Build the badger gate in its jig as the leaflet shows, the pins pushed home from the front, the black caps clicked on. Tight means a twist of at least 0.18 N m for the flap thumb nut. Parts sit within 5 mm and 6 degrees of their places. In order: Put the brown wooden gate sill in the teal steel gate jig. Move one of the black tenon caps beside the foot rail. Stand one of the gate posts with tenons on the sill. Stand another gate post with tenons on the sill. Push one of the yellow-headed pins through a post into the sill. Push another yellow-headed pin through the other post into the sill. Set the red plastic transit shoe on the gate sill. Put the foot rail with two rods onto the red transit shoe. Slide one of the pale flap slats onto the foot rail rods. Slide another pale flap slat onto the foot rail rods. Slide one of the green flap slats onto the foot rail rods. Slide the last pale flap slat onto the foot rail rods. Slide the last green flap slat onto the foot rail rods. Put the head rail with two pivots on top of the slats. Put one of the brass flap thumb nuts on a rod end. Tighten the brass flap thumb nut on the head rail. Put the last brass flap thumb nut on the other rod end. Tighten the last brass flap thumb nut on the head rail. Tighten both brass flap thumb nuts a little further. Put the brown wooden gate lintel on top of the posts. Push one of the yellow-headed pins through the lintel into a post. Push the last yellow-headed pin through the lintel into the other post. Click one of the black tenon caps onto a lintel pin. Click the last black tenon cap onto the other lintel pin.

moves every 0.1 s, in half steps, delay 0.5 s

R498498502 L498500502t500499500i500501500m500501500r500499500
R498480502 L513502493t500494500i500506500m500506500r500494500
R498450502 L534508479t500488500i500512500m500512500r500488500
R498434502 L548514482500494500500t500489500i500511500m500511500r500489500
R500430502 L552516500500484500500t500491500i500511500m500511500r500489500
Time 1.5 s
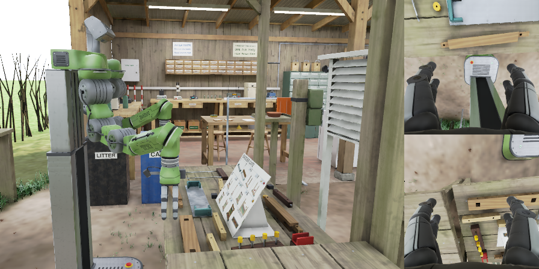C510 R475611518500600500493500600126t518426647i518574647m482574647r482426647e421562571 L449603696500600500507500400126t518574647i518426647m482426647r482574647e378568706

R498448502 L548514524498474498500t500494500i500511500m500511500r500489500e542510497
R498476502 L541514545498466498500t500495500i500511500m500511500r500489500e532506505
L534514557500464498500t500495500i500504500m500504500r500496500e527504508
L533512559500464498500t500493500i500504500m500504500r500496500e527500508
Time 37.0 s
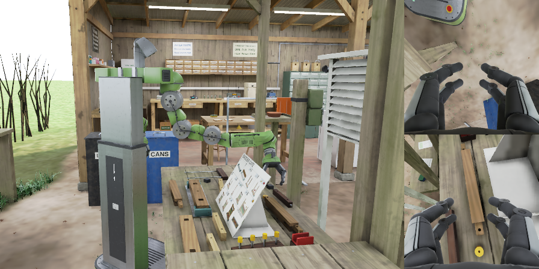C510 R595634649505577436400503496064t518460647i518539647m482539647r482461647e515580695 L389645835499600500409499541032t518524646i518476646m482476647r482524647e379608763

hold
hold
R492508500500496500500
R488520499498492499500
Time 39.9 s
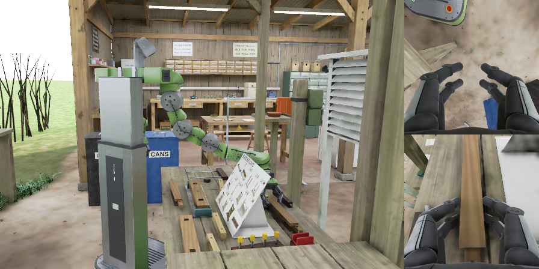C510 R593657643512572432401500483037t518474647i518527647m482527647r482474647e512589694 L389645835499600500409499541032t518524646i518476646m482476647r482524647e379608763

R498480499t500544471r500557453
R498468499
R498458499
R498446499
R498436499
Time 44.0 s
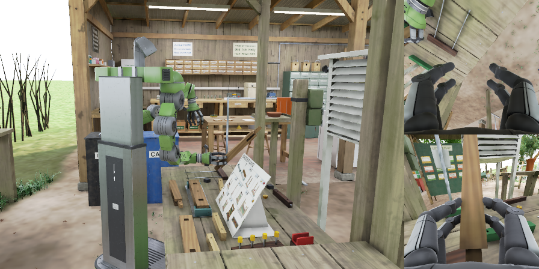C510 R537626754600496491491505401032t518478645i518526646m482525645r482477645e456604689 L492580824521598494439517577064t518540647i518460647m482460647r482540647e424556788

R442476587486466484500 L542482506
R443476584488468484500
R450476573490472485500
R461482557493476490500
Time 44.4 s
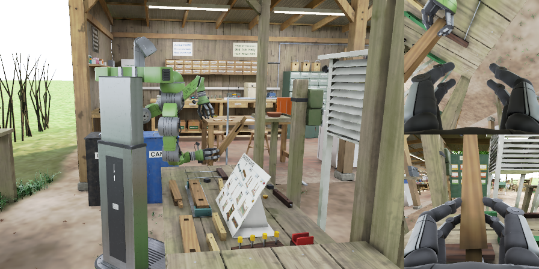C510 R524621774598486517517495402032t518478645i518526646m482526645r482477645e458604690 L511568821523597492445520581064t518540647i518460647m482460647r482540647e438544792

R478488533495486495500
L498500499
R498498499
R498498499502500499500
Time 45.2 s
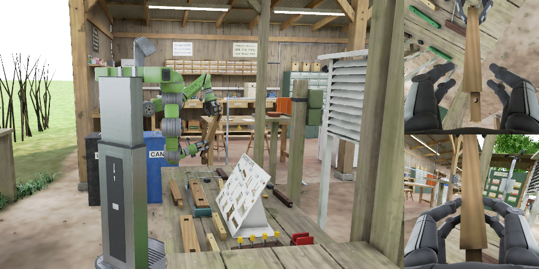C510 R507614801582477552547477415032t518477645i518526646m482525645r482477645e459605695 L521564822525596491449521583064t518540647i518460647m482460647r482540647e446538794

hold
hold
hold
L495498496
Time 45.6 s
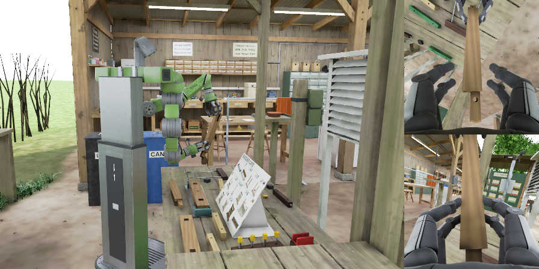C510 R507614801582476552547477415032t518477645i518526646m482525645r482477645e459605696 L522564822526596491449521583064t518540647i518460647m482460647r482540647e446538794

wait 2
Ri500440449
hold
Re501512498 L495504496503500497500
L493518494504502493500
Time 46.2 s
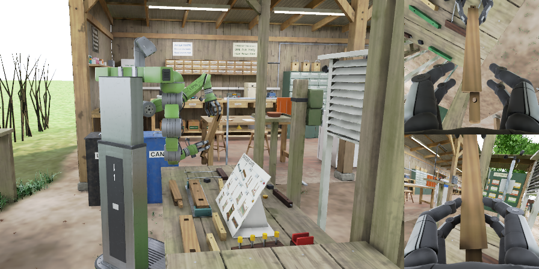C510 R507614801582475552547477415032t518477645i518526646m482525645r482477645e459605696 L521564822526596491449521583064t518540647i518460647m482460647r482540647e445539794

L496532493502502492500
L502538494502500494500
L508544494
L510540494
L507530496
L503520497
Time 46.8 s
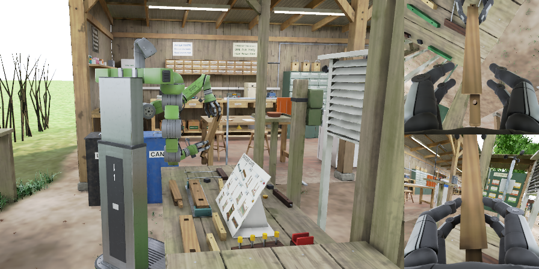C510 R508614801582475552547477415032t518477645i518526646m482525645r482477645e459606695 L521566821528596493450521584064t518540647i518460647m482460647r482540647e445543793

L501510498
hold
hold
hold
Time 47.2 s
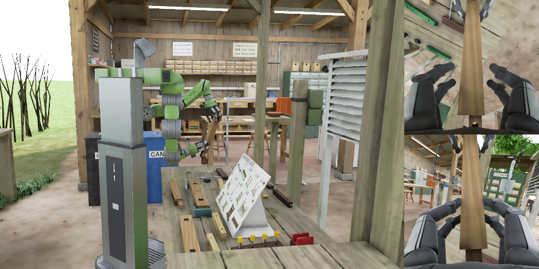C510 R507614801582475552547477415032t518477645i518526646m482525645r482477645e459606695 L523575821530595493450522584064t518540647i518460647m482460647r482540647e444551792

Lt500497500i500503500m500503500r500497500
Lt500495500i500505500m500505500r500495500
Lt500495500
Lt500495500i500505500m500505500r500495500
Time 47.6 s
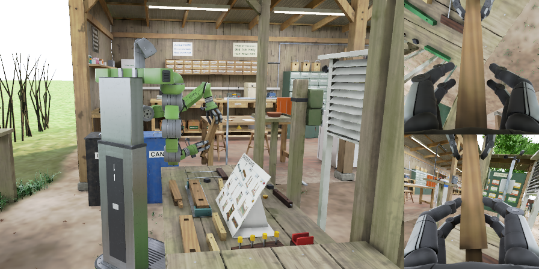C510 R507614801582475552547477415032t518477645i518526646m482525645r482477645e459606695 L524578820530595493450522584064t518540647i518460647m482460647r482540647e445553792

Lt500494500i500505500m500505500r500495500
Lt500494500i500505500m500505500r500495500
Lt500494500i500506500m500505500r500494500
Lt500494500i500506500m500506500r500494500
Lt500494500i500506500m500506500r500494500
Lt500494500i500506500m500506500r500494500
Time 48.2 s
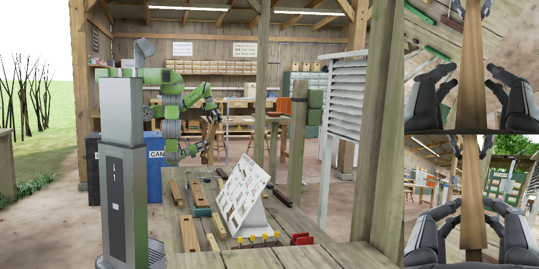C510 R507614801582475552547477415032t518477645i518526646m482525645r482477645e459606695 L524578820530595493450522584054t518535647i518465647m482465647r482535647e445553792

Lt500499499i500501499m500501499r500494499
Lt500489496i500516495m500515495r500485495
Lt500469486i500542479m500542480r500460480
Lt500455473i500558457m500558458r500444458
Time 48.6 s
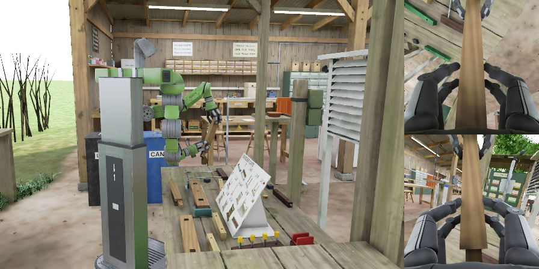C510 R508614801582475552547477415032t518477645i518526646m482525645r482477645e459606695 L524578820530595493450522584040t518527647i518471647m482471647r482529647e445553792

Lt500452467i500561449m500561450r500441450
Li500560450r500442451
Lt500454468m500560451r500442452
Lt500454469
hold
R497498497500500500500t500535482i500448465m500449467r500548471
Rt500513496i500478493m500479494r500519494
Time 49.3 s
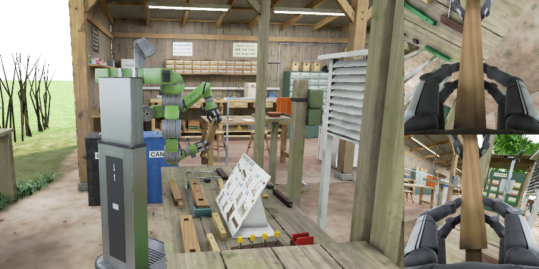C510 R508614801582475552547478415032t518477645i518526646m482525645r482477645e459606695 L524578820530595493450522584032t518523646i518475646m482474646r482523645e445553792

Rt500499500i500500501m500500501r500500501
Ri500501500m500501500r500500499
Rt500499499i500502499m500501499r500500499
Rt500499499i500501499m500501499r500500499
Rt500495500i500505500m500505500r500495500
Rt500490501i500508500m500509500r500490501
Rm500507501r500489501
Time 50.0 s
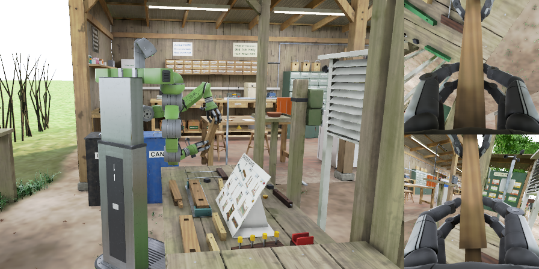C510 R507614801582476552547478415036t518475646i518527647m482527647r482475646e459606695 L524578820530595493450522584032t518523645i518475646m482474646r482523645e445553792

Rt500495501i500504500r500494500
R496500499r500498500
R486502492
R471506484r500501500
R460510474
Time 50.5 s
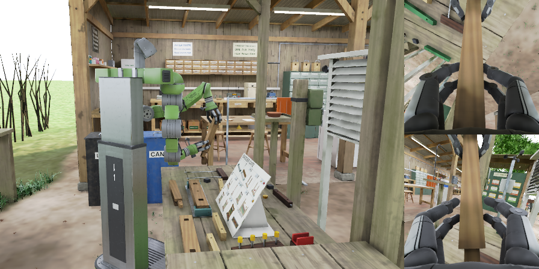C510 R507614801582475552547478415047t518469645i518532646m482532646r482469646e459606695 L524578820530595493450522584032t518523645i518475646m482474646r482523645e445554792

R451512467
R454510470
R466508480
R482504489
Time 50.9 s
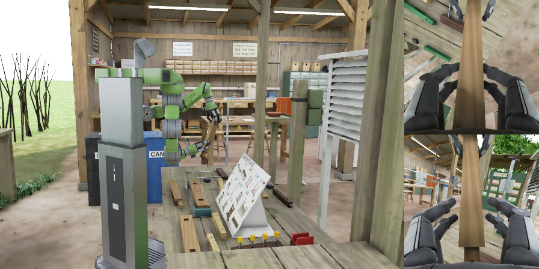C510 R506614801582475552547478415056t518464646i518536646m482536647r482463646e459606695 L524578820530595494450522584032t518523645i518475646m482474646r482523645e445554792

hold
hold
L489504518506496493500
L479512536514494487500
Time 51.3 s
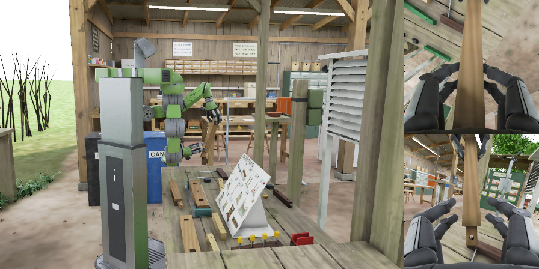C510 R497617795582476552547478415056t518464646i518536646m482536647r482464646e461606691 L524578820530595494450522584032t518523645i518475646m482474646r482523645e445554792

L469514543518492487500
L463512542518492488500
L472506525
L488500507504498499500
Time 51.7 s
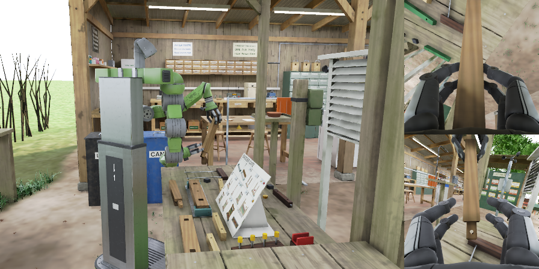C510 R495618793582475552547478415056t518464646i518536646m482536647r482464646e461606691 L524578820530595494450522584032t518523645i518475646m482474646r482523645e445554792

hold
hold
hold
hold
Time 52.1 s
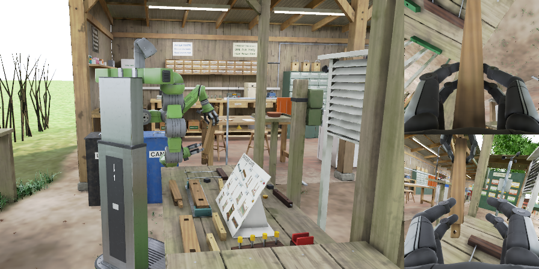C510 R495618793582475552547478415056t518464646i518536646m482536647r482464646e461606691 L519582829540592507448516584032t518523645i518475646m482474646r482523645e438565792

B498499498
B491498492
B481495484
R496496493 B471492476
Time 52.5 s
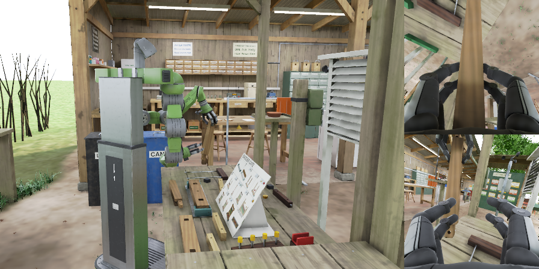C510 R495618793582475552547478415056t518464646i518536646m482536647r482464646e461606691 L518582831540591509447515584032t518523645i518475646m482474646r482523645e437567791

B462490468
L496492489500500500500 B454489460
B448488455
B443487451
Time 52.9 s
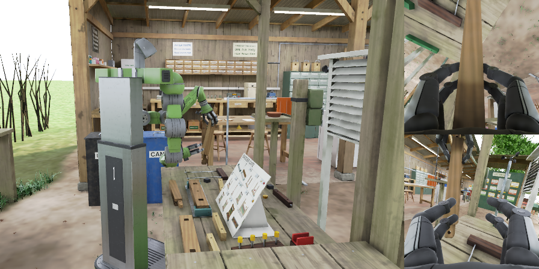C510 R496618792582476551546477414056t518464646i518536646m482536647r482464646e460606689 L519583829540591508448515584032t518523645i518475646m482474646r482523645e438566790

B438486447
Lt501454470i500560449r500443453 B435485444
B435485443
B435485443
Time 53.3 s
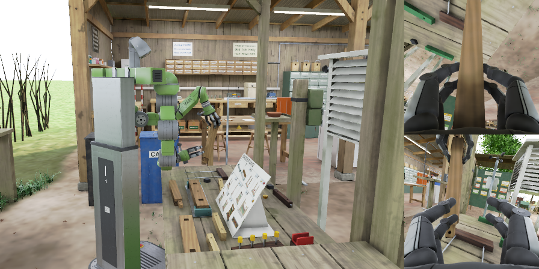C510 R497618767587475543538478410056t518464646i518536646m482536647r482464646e452606668 L524582802541591505456515589032t518523645i518475646m482474646r482523645e439567771

B436485445
B440486449
B446488453
B452489458
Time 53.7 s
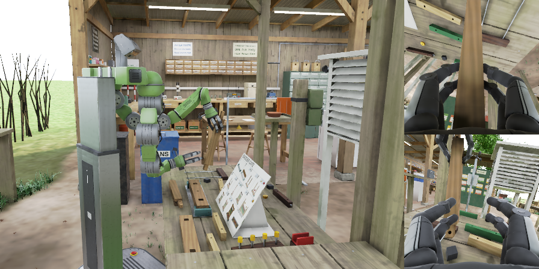C510 R494618727593475529523478405056t518464646i518536646m482536647r482464646e434606637 L526582757541591498471515594032t518523645i518475646m482474646r482523645e437567740

B459490464
B467492472
B476494479
B486496488
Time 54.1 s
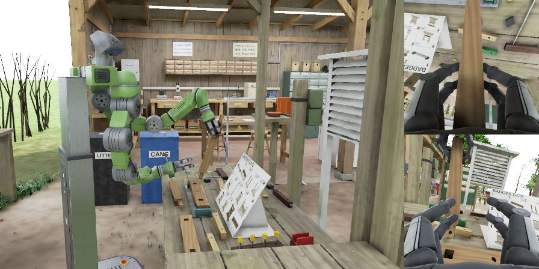C510 R484617686596475513507478403056t518464646i518536646m482536647r482464646e410606607 L520582710540591492487515598032t519523645i518475646m482474646r482523645e430567709

hold
hold
hold
hold
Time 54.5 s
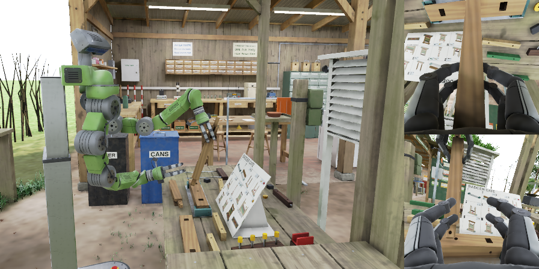C510 R473617660597475502496478403056t518464646i518536646m482536647r482464646e391606590 L512582680539591487498515599032t519523645i518475646m482474646r482523645e423566688

hold
L493492496
hold
hold
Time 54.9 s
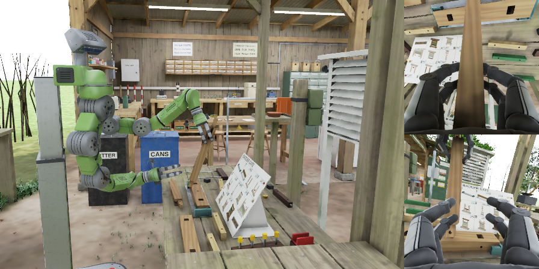C510 R471618655597475500494478403056t518464646i518536646m482536647r482464646e387606587 L510582674539591486500515599032t519523645i518475646m482474646r482523645e421566685

hold
hold
L496498499 E504500
E523500
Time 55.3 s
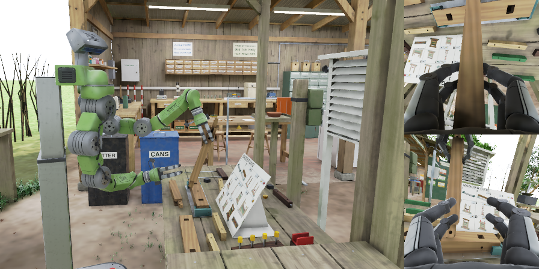C510 R471617655597475500494478403056t518464646i518536646m482536647r482464646e387606587 L510582674539591486500515599032t519523645i518475646m482474646r482523645e421567685

E553500
E587500
E611500
E619500
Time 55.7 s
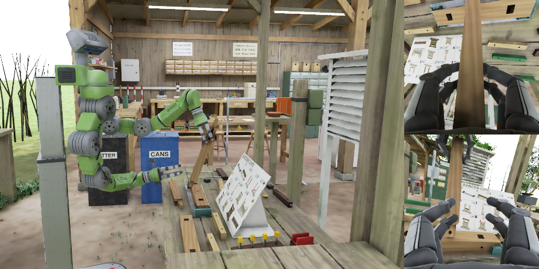C510 R471618655597475500494478403056t518464646i518536646m482536647r482464646e387606587 L510582674538591486500515599032t519523645i518475646m482474646r482523645e421566685

E608500
Lt499455471m500560450 E581500
hold
hold
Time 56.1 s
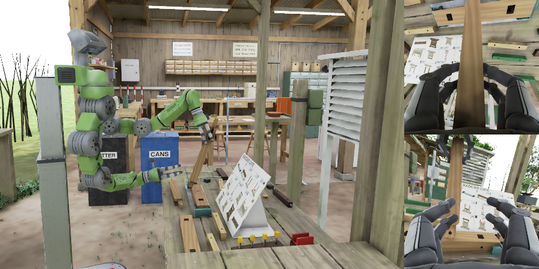C510 R471618655597475500494478403056t518464646i518536646m482536647r482464646e387606587 L510582674539591486500515599032t519523645i518475646m482474646r482523645e421567685

L497496501
hold
hold
hold
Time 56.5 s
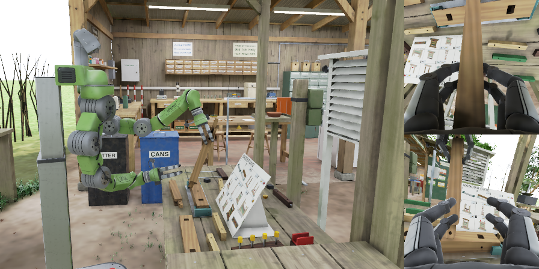C510 R471618655597475500494478403056t518464646i518536646m482536647r482464646e387606587 L510582674539591486500515599032t518523645i518475646m482474646r482523645e421567685

hold
L476486518503496493500
L455480539508492484500
L448480555510490478500
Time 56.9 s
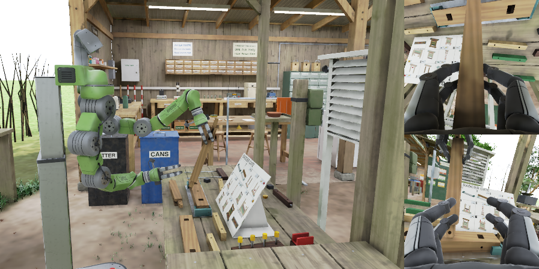C510 R471618655597475500494478403056t518464646i518536646m482536647r482464646e387606587 L510582674539591486500515599032t518523645i518475646m482474646r482523645e421567685

L449482562512488475500
L451490566512486475500
L451502566512486475500
L454508560513488477500
L460510552511488481500
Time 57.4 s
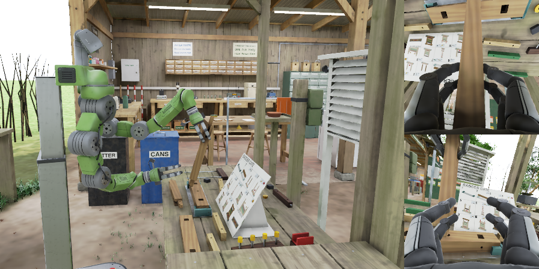C510 R471618655597475500494478403056t518464646i518536646m482536647r482464646e387606587 L505580680547588491497512599032t518523645i518475646m482474646r482523645e417571686

L474506532508492488500
hold
hold
hold
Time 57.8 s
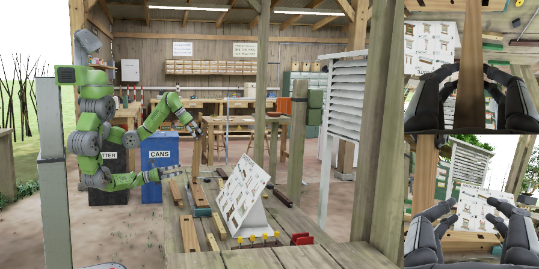C510 R471618655597475500494478403056t518464646i518536646m482536647r482464646e387606587 L495579694564577503489505599032t518523645i518475646m482474646r482523645e404584689

hold
hold
L498496499
hold
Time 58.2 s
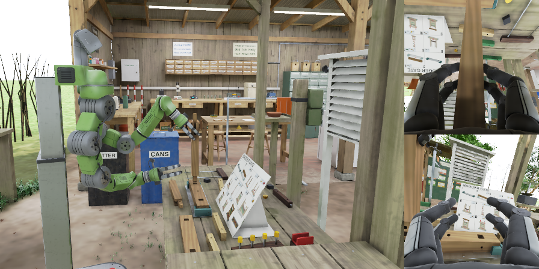C510 R471618655597475500494478403056t518464646i518536646m482536647r482464646e387606587 L491580700569572509485501599032t518523645i518475646m482474646r482523645e396592690

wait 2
L496502498
L496510498
L496514498
L498512499
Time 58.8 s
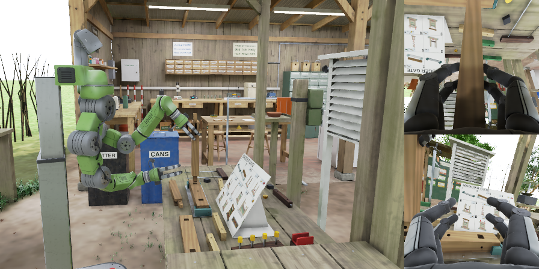C510 R471618655597475500494478403056t518464646i518536646m482536647r482464646e387606587 L492580700568572510485501599032t518523645i518475646m482474646r482523645e397591690

L498508499
L496506498
L496502498
hold
hold
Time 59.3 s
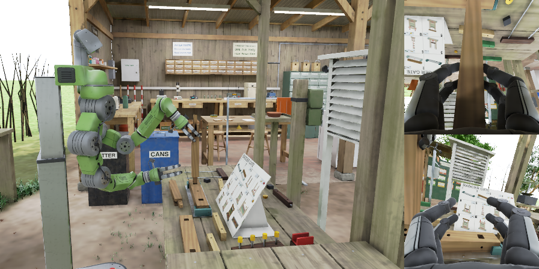C510 R471618655597475500494478403056t518464646i518536646m482536647r482464646e387606587 L492583700568572509485501599032t518523645i518475646m482474646r482523645e395593690

L498504499
L498512499
L496520500
L496526500
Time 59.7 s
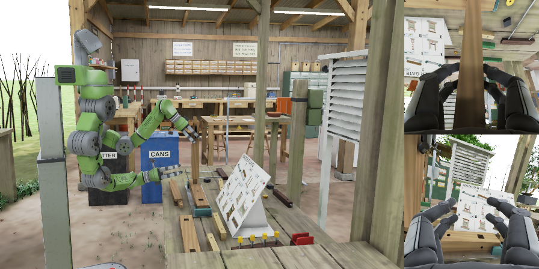C510 R471618655597475500494478403056t518464646i518536646m482536647r482464646e387606587 L492585700568572509485501599032t518523645i518475646m482474646r482523645e395594690

L498526499
L498520499
L496512498
L496506498
